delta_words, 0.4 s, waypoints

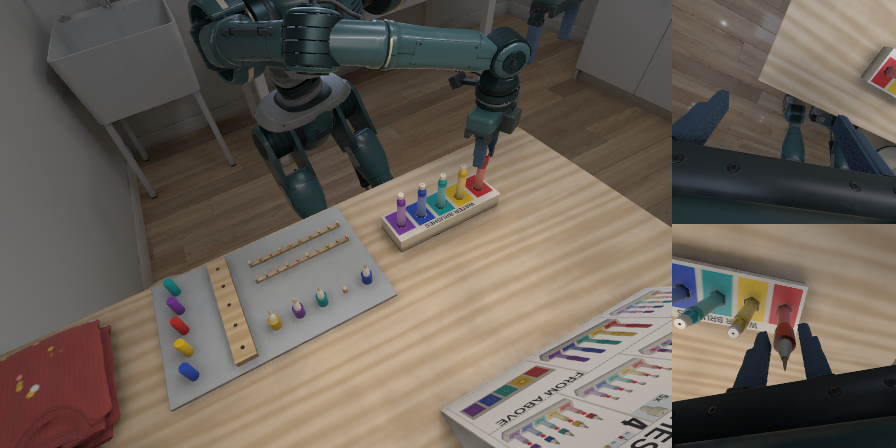R 224 516 589, 0 100 0, 65 -1 76, 30. L 374 396 767, 0 100 0, -78 0 -62, 110. Base. Camera 640, -11 75 65, 99 14 0

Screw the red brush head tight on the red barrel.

R right 0 ccw 56 L right 0 B500500500
